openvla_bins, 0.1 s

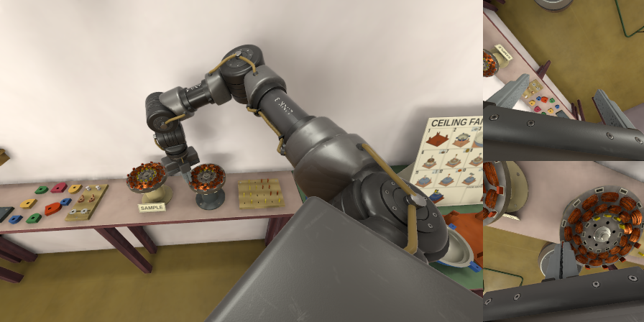R -200 67 690, 4 71 70, 83 -42 37, 2. L -554 68 213, 0 73 68, -69 49 -53, 110. Base. Head -46 43. Camera 693, 0 -73 -68

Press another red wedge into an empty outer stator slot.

128 129 129 129 129 127 6 128 128 128 128 128 128 255 128 128 128 128 128
